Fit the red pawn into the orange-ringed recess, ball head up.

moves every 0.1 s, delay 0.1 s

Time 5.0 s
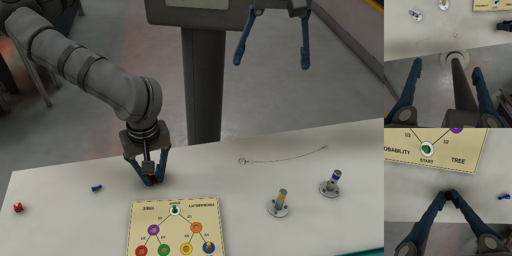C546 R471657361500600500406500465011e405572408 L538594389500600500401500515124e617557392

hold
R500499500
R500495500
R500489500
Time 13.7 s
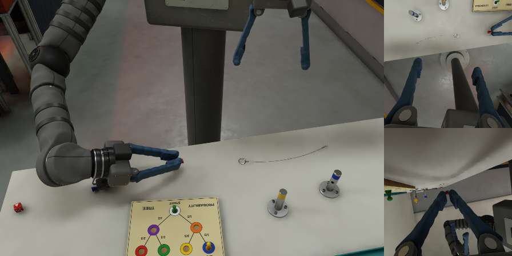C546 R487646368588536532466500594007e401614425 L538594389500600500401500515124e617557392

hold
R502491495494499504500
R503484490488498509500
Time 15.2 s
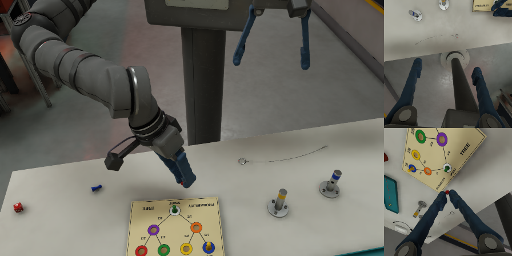C546 R493641346526596493428524565007e415579404 L538594389500600500401500515124e616556392

R508506469484486534500
R508509468486487532500
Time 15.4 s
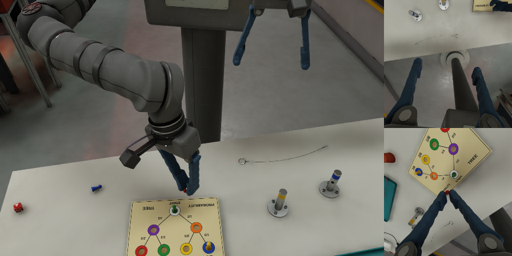C546 R494641341508599485419515557007e425573401 L538594389500600500401500515124e616556392

R509514468490490525500
R509520472494494516500e552505496
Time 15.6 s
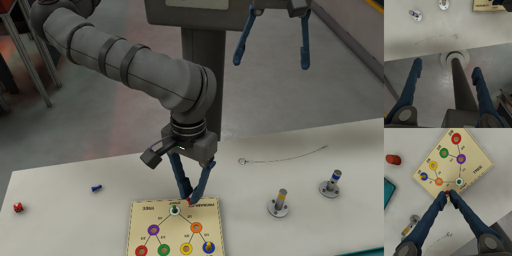C546 R496643336493597478414505550007e436570399 L538594389500600500401500515124e616556391

R507522480497497508500e535514499
R504522489
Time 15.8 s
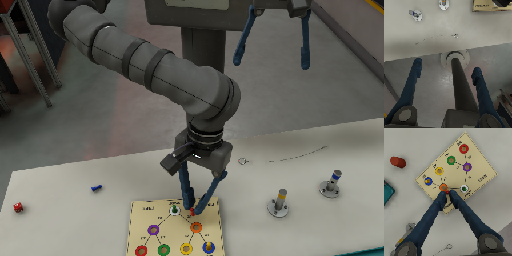C546 R497646331485596475412498547007e443571399 L538594389500600500401500515124e616556392

R502515496
hold
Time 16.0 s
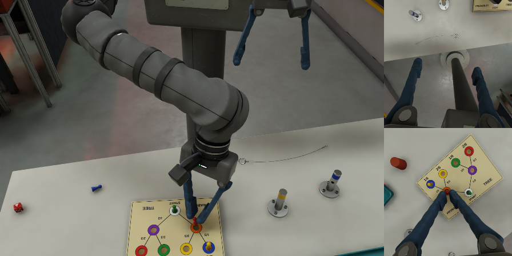C546 R498649330483595474412497547007e445573399 L538594389500600500401500515124e616556392

hold
hold
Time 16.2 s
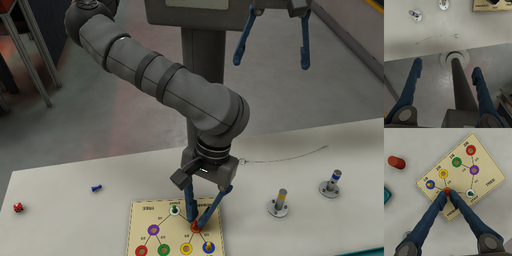C546 R498650330483595474412497547007e445574399 L538594389500600500401500515124e617557392

hold
R500502500499501500500
R501504500
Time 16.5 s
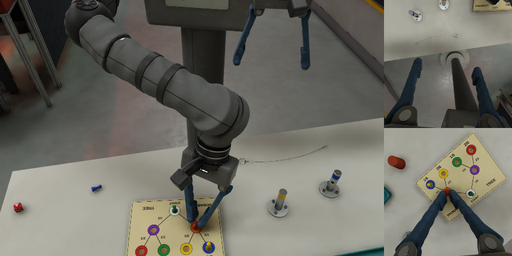C546 R498651330484595474412498547007e445574399 L538594389500600500401500515124e617557392

R501505500
R501505500499501500500
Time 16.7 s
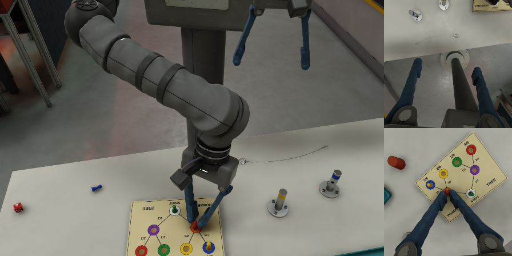C546 R498651330483595473412498547007e445575399 L538594389500600500401500515124e617557392

R500504500
R500504501
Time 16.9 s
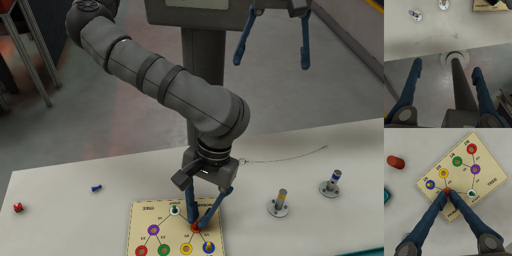C546 R498652330483595473412498548007e445575399 L538594389500600500401500515124e617557392

hold
hold
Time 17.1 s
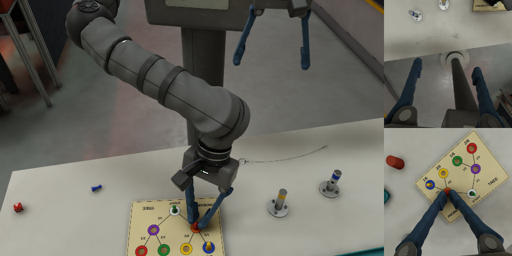C546 R498652330483595473412498548007e445575399 L538594389500600500401500515124e617557392

hold
hold
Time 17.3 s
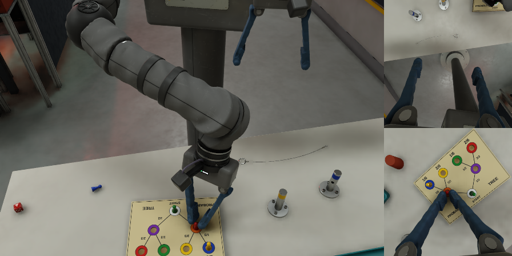C546 R498653330483595473412498548007e445575399 L538594389500600500401500515124e617557392

R500500500498500501500
R500501500496500503500
R500501500494500504500
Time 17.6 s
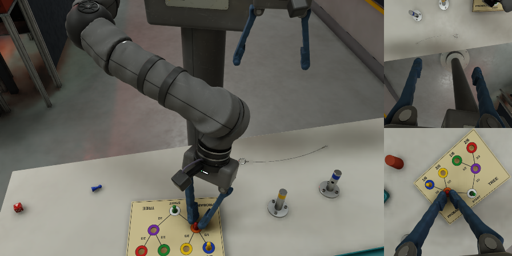C546 R498653330482594471412498548007e445575399 L538594389500600500401500515124e617557392

R501501500494500504500
R500501500
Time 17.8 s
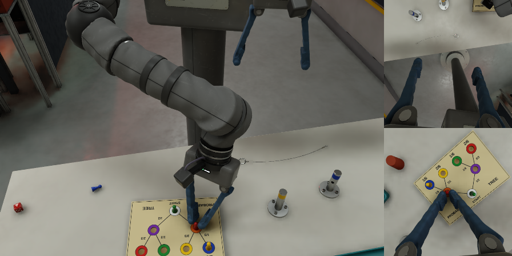C546 R498653330480593468412498548007e445575399 L538594389500600500401500515124e617557392

hold
hold
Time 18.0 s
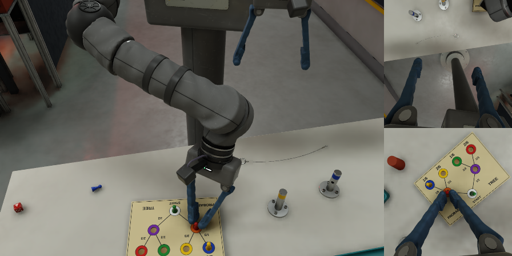C546 R498653330479592466412498548007e445575399 L538594389500600500401500515124e617557392

hold
R500500500500500500507
hold
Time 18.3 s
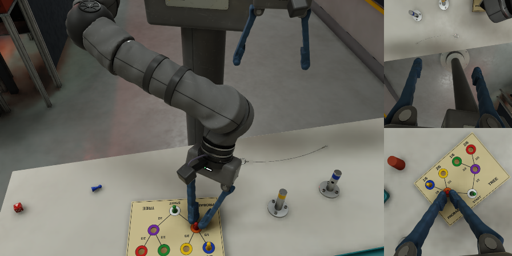C546 R498653330479592466412498548007e445575399 L538594389500600500401500515124e617557392

hold
hold
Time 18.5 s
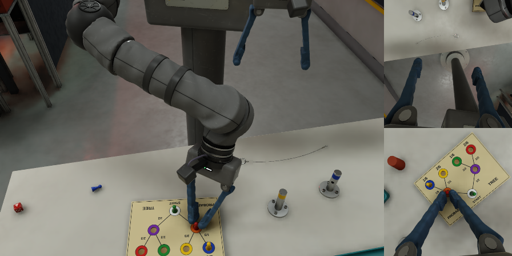C546 R498653330479592466412498548014e445575399 L538594389500600500401500515124e617557392

R500499500
R500494501
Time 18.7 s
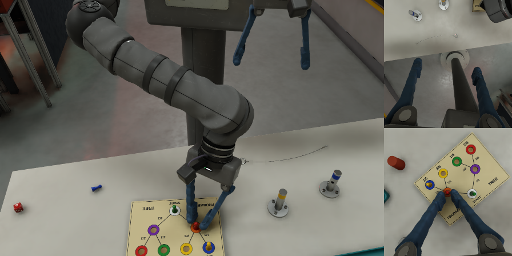C546 R498653330479592466412498548014e445575399 L538594389500600500401500515124e617557392

R501486502
R503474505
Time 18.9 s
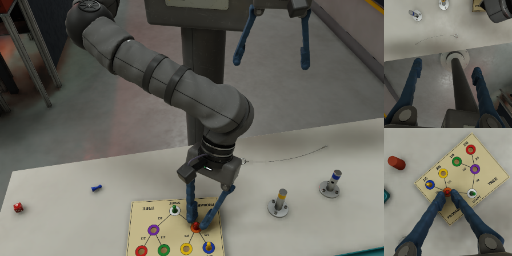C546 R498652330479592466412498548014e445574399 L538594389500600500401500515124e617557392

R506465509
R509460514
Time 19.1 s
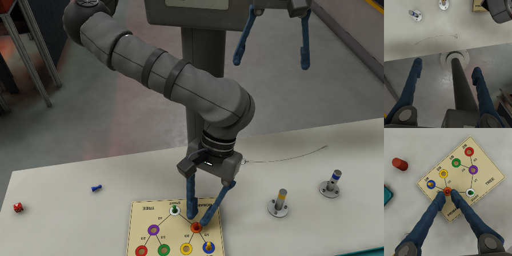C546 R499647331479592466412498548014e444570399 L538594389500600500401500515124e617557392

R510460516e499474500
R510463516e500477500
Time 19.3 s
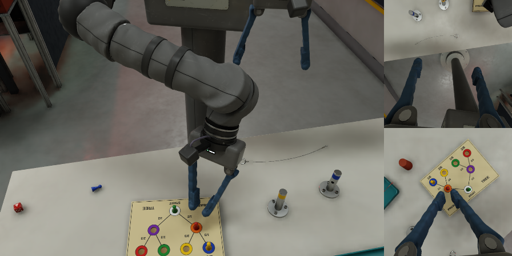C546 R500640334479592466412498548014e444566398 L538594389500600500401500515124e617557392

R509469514
R506479510
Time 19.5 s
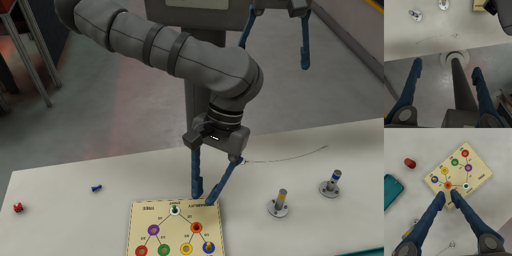C546 R502635336479592466412498548014e443563398 L538594389500600500401500515124e617557392

hold
hold
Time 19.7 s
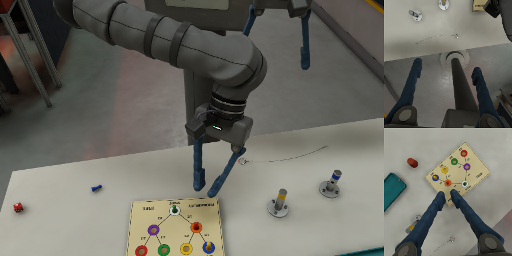C546 R503632337479592466412498548014e443561399 L538594389500600500401500515124e617557392

hold
hold
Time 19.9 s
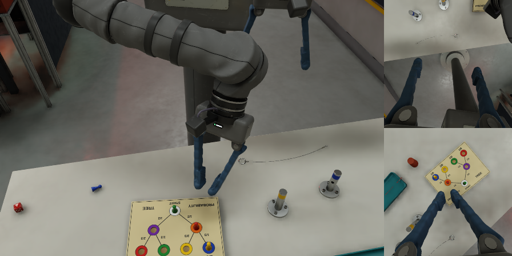C546 R503632337479592466412498548014e443561399 L538594389500600500401500515124e617557392

hold
hold
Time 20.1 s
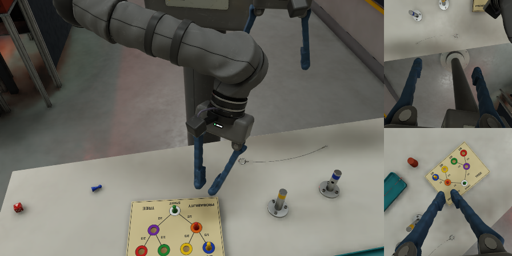C546 R503632337479592466412498548014e444561399 L538594389500600500401500515124e617557392

hold
hold
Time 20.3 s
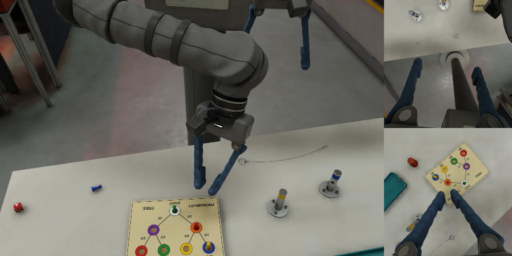C546 R503632337479592466412498548014e444561399 L538594389500600500401500515124e617557392

hold
hold
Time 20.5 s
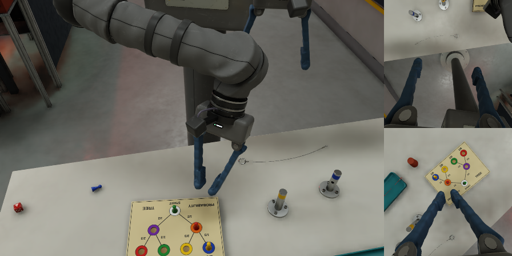C546 R503632337479592466412498548014e444561399 L538594389500600500401500515124e617557392

done
